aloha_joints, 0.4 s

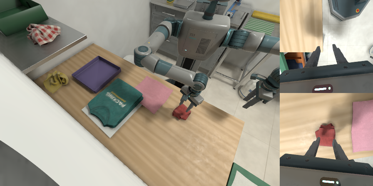R joints 94 11 -92 95 -87 89 -61, 572 41 96, 0 0 -100, -58 -81 0, 51. L joints 125 73 -118 130 -80 88 -42, 430 389 142, 0 0 -100, -99 11 0, 50. Torso joints 621. Base. Camera 1051 -77 839, -52 -22 -82, -38 93 -1
[2.175, 1.277, -2.066, 2.269, -1.390, 1.534, -0.731, 0.39, 1.634, 0.198, -1.601, 1.651, -1.513, 1.546, -1.071, 0.39, 0.621, 0.000, 0.000, 0.000]

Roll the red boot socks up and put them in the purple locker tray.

[2.175, 1.277, -2.066, 2.269, -1.390, 1.534, -0.731, 0.39, 1.598, 0.193, -1.625, 1.639, -1.549, 1.520, -1.077, 1.00, 0.621, 0.000, 0.000, 0.000]
